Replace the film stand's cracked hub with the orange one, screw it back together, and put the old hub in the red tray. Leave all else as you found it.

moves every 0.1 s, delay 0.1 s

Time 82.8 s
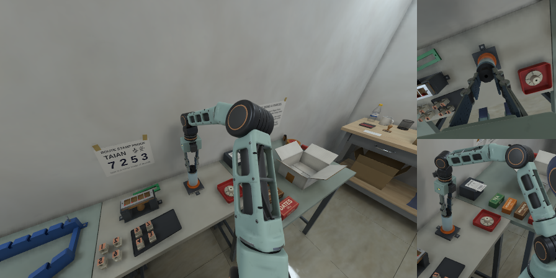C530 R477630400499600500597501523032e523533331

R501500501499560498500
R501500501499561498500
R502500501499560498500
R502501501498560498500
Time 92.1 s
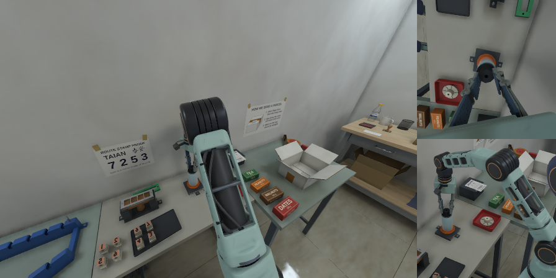C530 R478631401500600501426499567032e496529321

R499501499498559499500
R499501499499559499500
R498501499499559499500
R498501500498559499500
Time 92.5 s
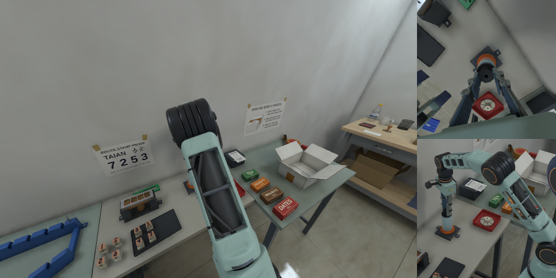C530 R478631400499600501507499600032e490530319

R498501500498559499500
R498501501499558500500
R498501501499546500500
R498501501499522500500
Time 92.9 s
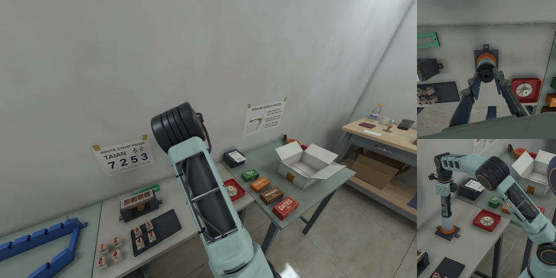C530 R478631400500600500581500559032e483532318

hold
hold
R500500500500500500500
hold
hold
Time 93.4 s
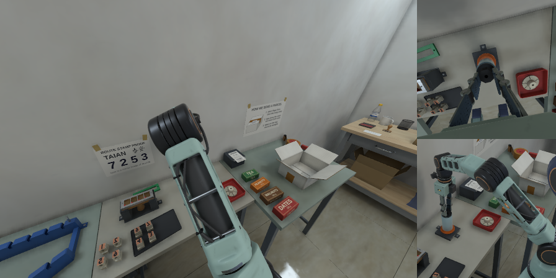C530 R478631400500600500587500549032e482533317

hold
R500500500500500500512
hold
hold
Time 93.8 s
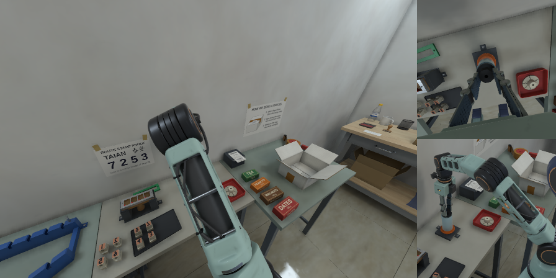C530 R478631400500600500587500549038e482533317

hold
R500500501500498500500
R499501501500479500500
R499501501500456501500
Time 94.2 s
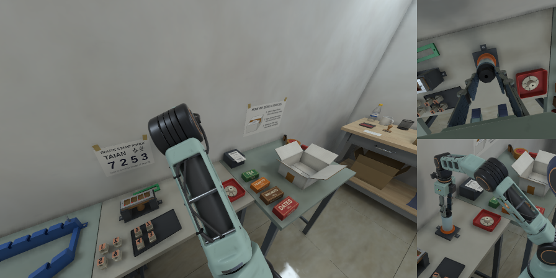C530 R478631400500600500584500554045e482533317

R500500501500444501500
R500499500500441501500
R500500500500442501500
R500500500501441501500
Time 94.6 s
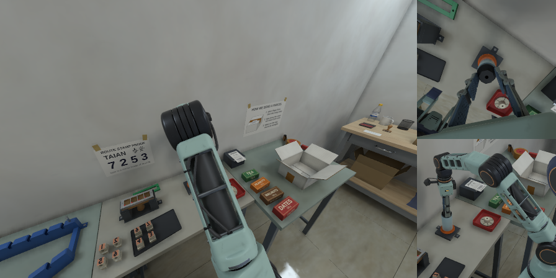C530 R478631400500600499516501599044e488531319

R500500500501441501500
R500500500500442501500
R500500500500442501500
R501500500501441501500
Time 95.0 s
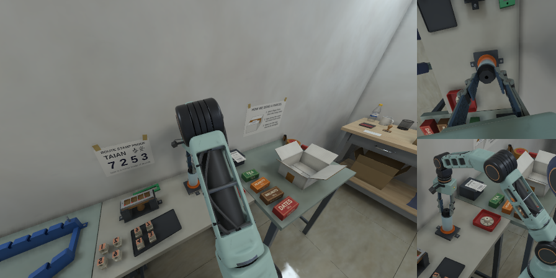C530 R478631400500600500425500566044e495529321

R501500500501441501500
R500500500500441500500
R500500500500441500500
R500500500500442501500
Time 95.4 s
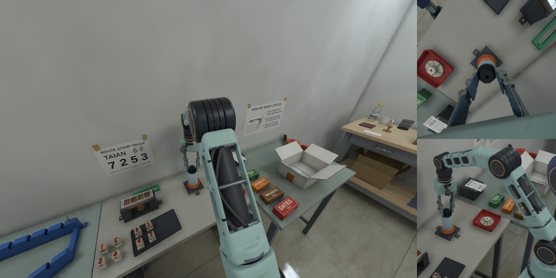C530 R478631400500600500400500494045e500529323

R500500500500441501500
R500500500501441501500
R500500500501441501500
R500500500500441501500
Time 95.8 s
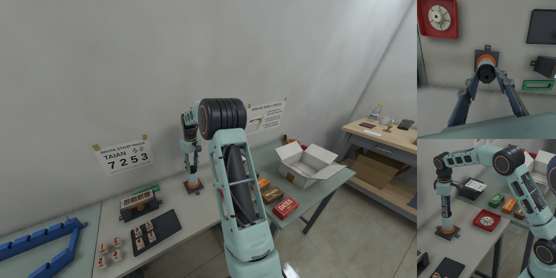C530 R478631400500600500442500418045e506529325

R500500500500441501500
R500500500501441501500
R500500499501441501500
R500500500500441501500
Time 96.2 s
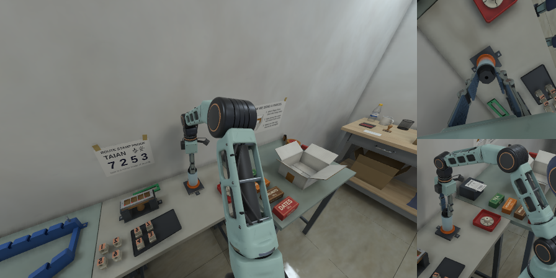C530 R478631400500600500529500404044e512530327

R501500500500442501500
R501500500501441501500
R500500500501441501500
R500500500501442501500
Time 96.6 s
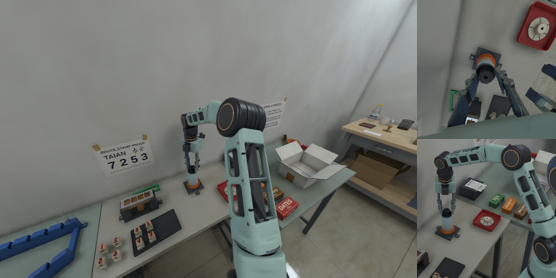C530 R478631400500600500596500473044e519532330

R500500500501441501500
R501500500500443501460
R500500500500462501460
R500500500500485500460
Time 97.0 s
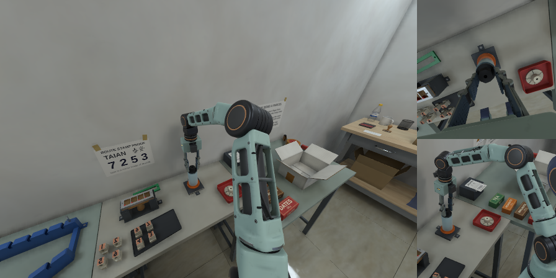C530 R478631400500600500590500544038e524534332

R502499500500497500466
R502500500500502500500
R502500500500521500500
R501500500499545499500
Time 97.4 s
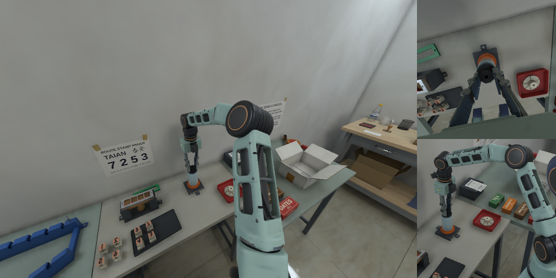C530 R477631400500600500588500547032e525535332

R501500500499558499500
R501500500499560499500
R501500500499559498500
R501500500498559498500
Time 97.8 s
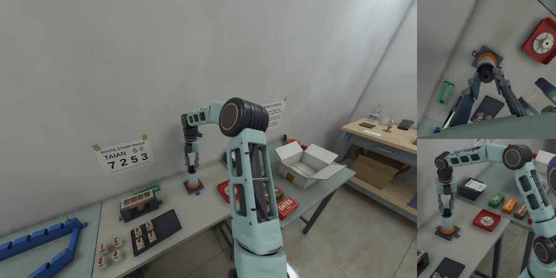C530 R477631400499600501594501465032e520532329

R501500500498560498500
R501500500498560498500
R501501500498559498500
R501501500498559498500
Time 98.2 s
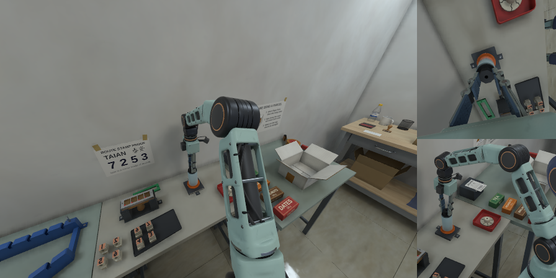C530 R477631400499600501531501405032e514530327

R501501500498559499500
R501501500498559499500
R501501500497559499500
R501501500497559499500
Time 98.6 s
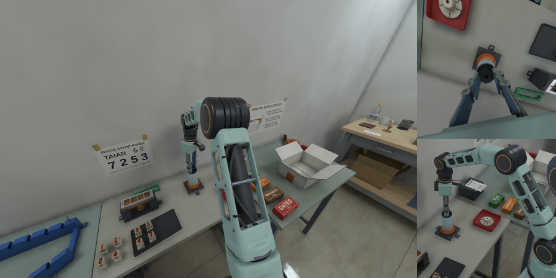C530 R478631400500600501436501423032e506529324

R501501499498559500500
R501501499499559500500
R501501499498560500500
R500501499498559500500
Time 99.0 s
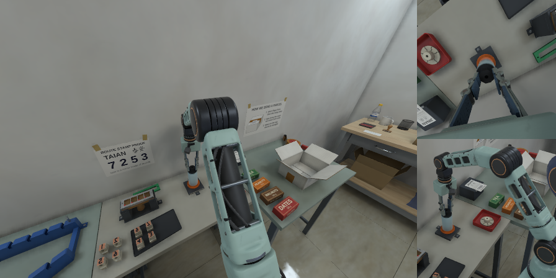C530 R478631400500600501400500491032e501529323

R500501499499559499500
R500501499499560499500
R500501499498559499500
R500501500498559499500
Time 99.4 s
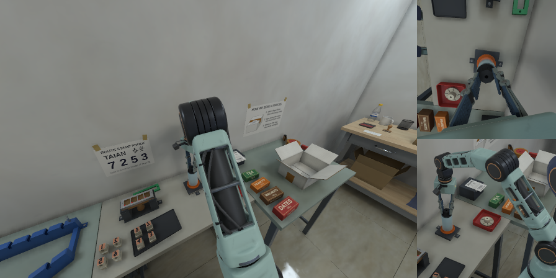C530 R478631400499600501431499572032e496529321

R500501500498560499500
R499501500498560499500
R499501500498559499500
R499501500498559499500
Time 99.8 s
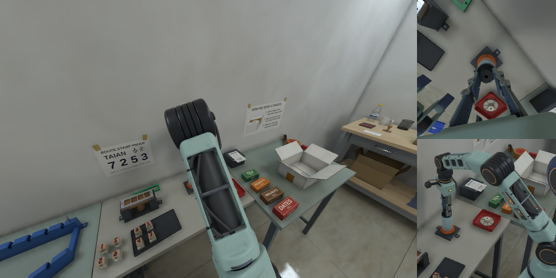C530 R478631400499600501513499599032e489530319

R499501500498559499500
R499501500498557500500
R499501500499539500500
R499501500499516500500
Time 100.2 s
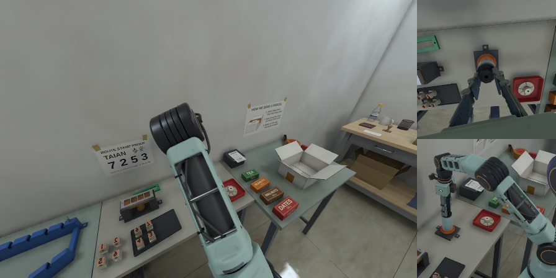C530 R478631400500600501585500552032e482533317

hold
hold
R499501500499500500511
hold
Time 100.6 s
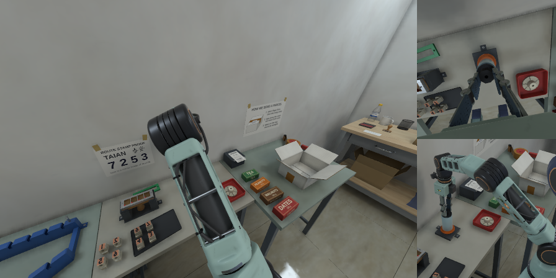C530 R478631400500600500587500550033e482533318

hold
R501500501
R501500501500498500500
R501500500500480500500
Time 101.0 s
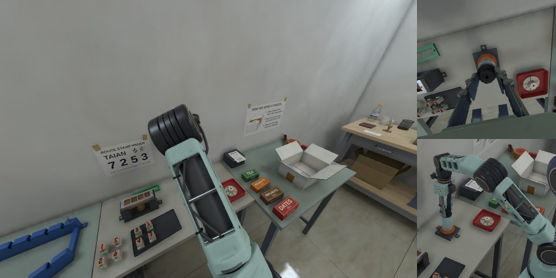C530 R478631400500600500587500550044e482533318

R500500500500456501500
R500500500500444501500
R501499500501442501500
R500500500501441501500
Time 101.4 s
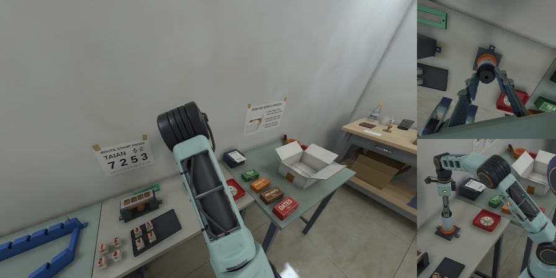C530 R478631400500600500528500596044e487531319

R500500500500440501500
R500500500500442501500
R500500500501441501500
R500500500501441501500
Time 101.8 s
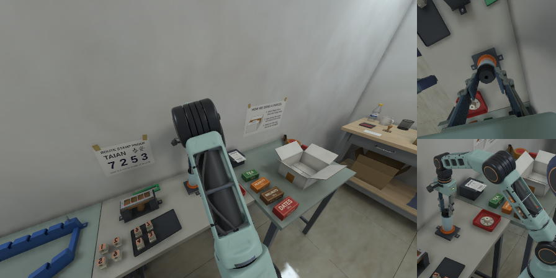C530 R478631400500600500451500587044e492530320

R500499500500441500500
R501500500500441500500
R500500500500442501500
R500500500500442501500
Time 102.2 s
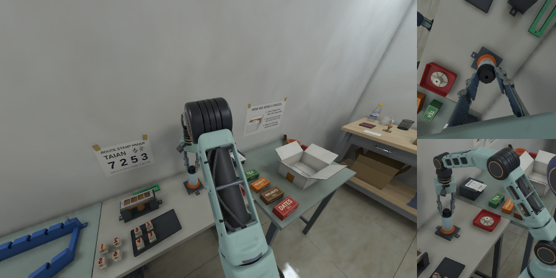C530 R478631400500600500400500505044e500529323

R500500500501441501500
R500500500501441501500
R501500500500441501500
R500500500500441501500
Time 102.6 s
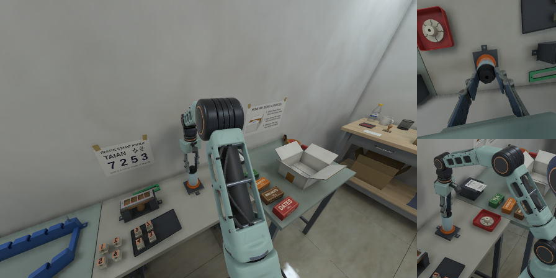C530 R478631400500600500434500425044e506529325

R500500500500442501500
R500500499501441501500
R500500500501442501500
R500500500501441501500
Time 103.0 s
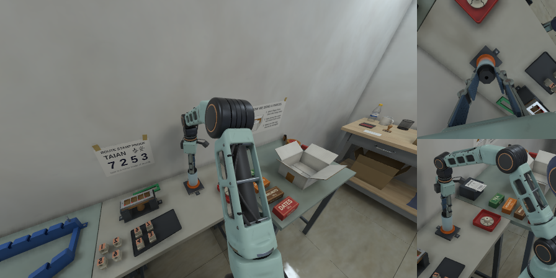C530 R478631400500600500507500400044e510530326

R500500500500442501500
R500500500500442501500
R500500500501441501500
R501500500501441501500
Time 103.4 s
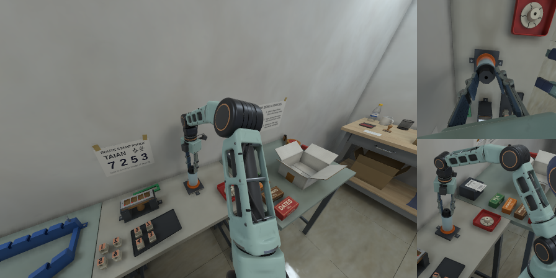C530 R478631400500600500581500442044e516531329

R501500500501441501500
R500500500501441501500
R500500499501442501460e518509508
R500500500500461501460
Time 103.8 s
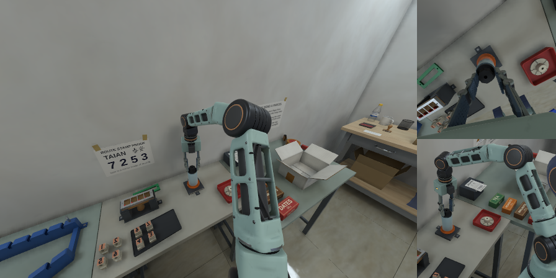C530 R478631400500600500596500528044e522533331

R501500501500486500460
R500500500500497500463
hold
hold
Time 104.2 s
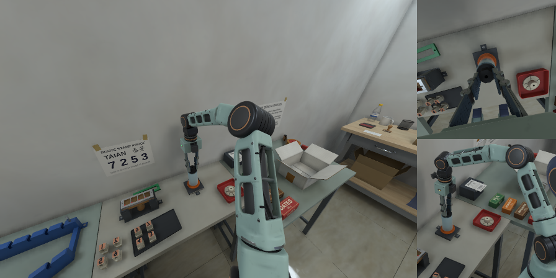C530 R478631400500600500586500551033e526535333

R501500500500502500500
R501500500500519500500
R501500500499539499500
R501500500499550499500
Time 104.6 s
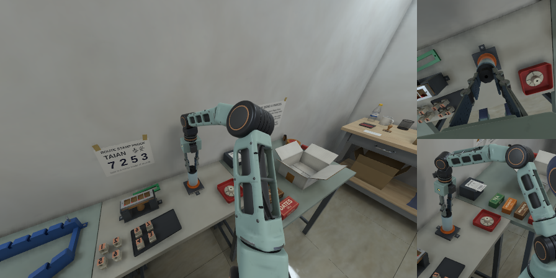C530 R477631400499600500594501534032e525535332

R501500500499553499500
R502500501499552499500
R502500501498552498500
R502501501498553498500
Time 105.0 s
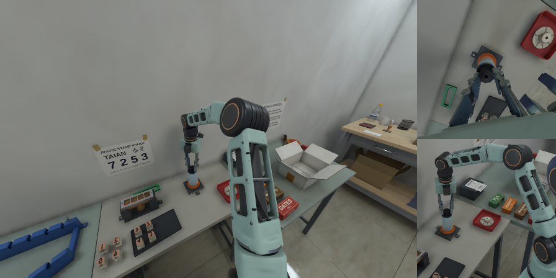C530 R477631400499600501591501458032e520532330

R502501500498552498500
R502501500499552498500
R502501500498551498500
R502501500498552498500
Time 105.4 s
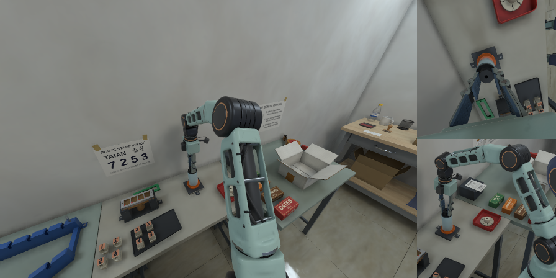C530 R477631400498600501534502406032e515530327

R502501500498552498500
R502501500498552498500
R502501500497551499500
R502501500497545499500
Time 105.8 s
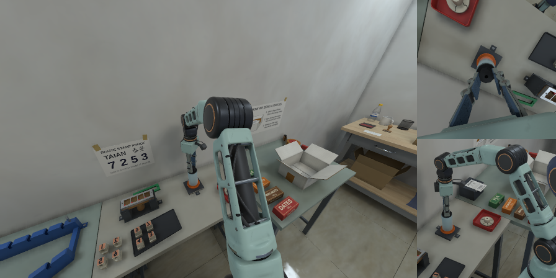C530 R477631400499600502458501409032e509529325

R502501499498537499500
R501501499498528499500
R501501499499521500500
R501501499499516500500
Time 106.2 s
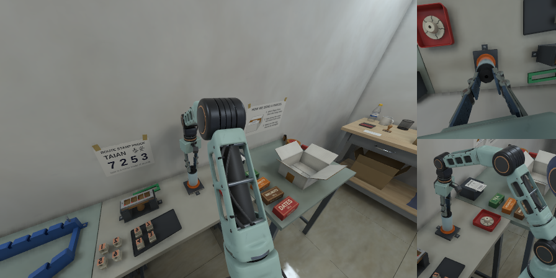C530 R477631400500600501419500441032e505529324

R501501499499512500500
R501501499499508500500
R501501499499505500500
hold
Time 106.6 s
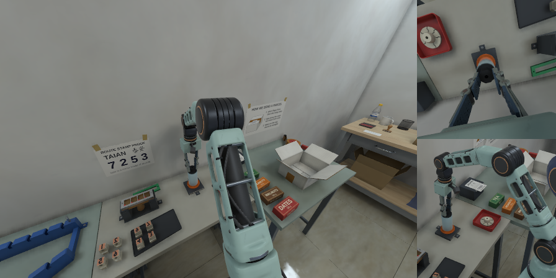C530 R478631400499600501412500452032e504529324

hold
R501501499499502500523
hold
hold
hold
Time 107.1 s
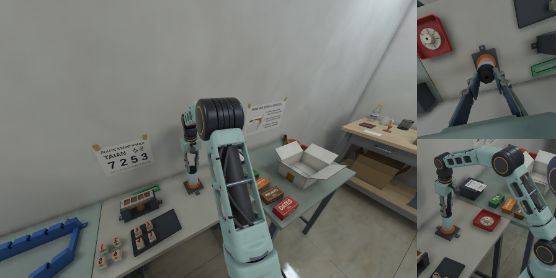C530 R478631400499600500412500453040e504529324

hold
hold
R500496500
R500485500
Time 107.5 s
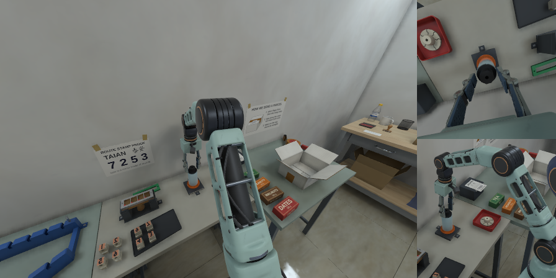C530 R478631400499600500411499454056e504529324

R501474498500500500540
R503467491500500500540
R506467481500500500540
R511470467500500499540
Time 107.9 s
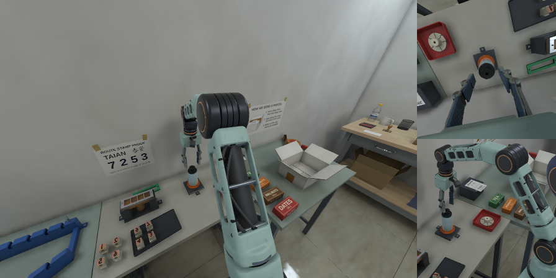C530 R479620397499600500411499454068e505525320

R514475458500500499540
R515480456499500500540
R513485462499500500536
R509490474
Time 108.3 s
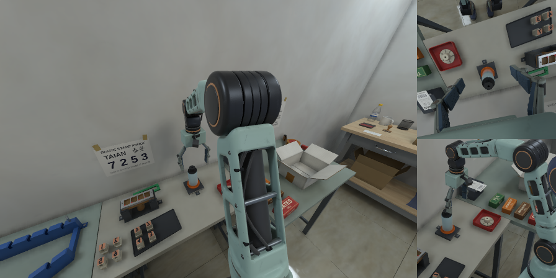C530 R485609378499600501411500455130e511512299

R504494485
R501498495
R500500499
R500500500
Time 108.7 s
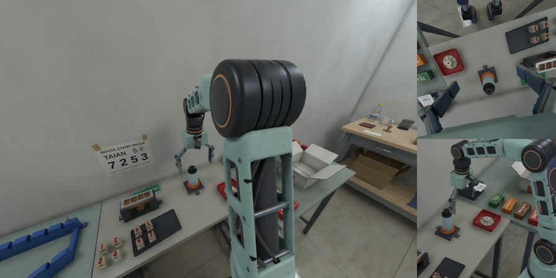C530 R486607374500600500411500454138e512511296

hold
hold
hold
hold
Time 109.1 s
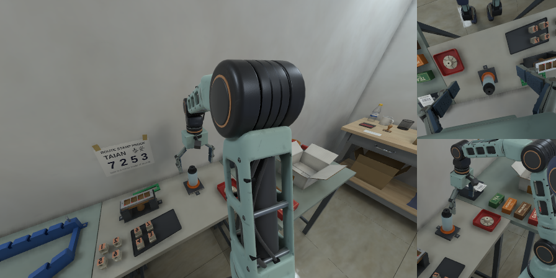C530 R486607374500600500411500454138e512511296

hold
hold
hold
hold
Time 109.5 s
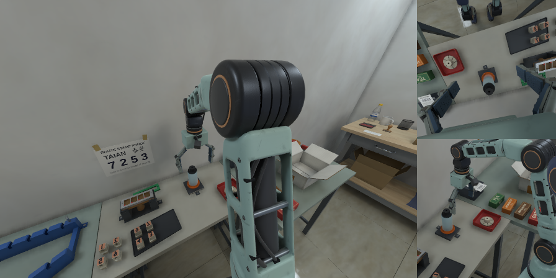C530 R486607374500600500411500454138e512511296

done
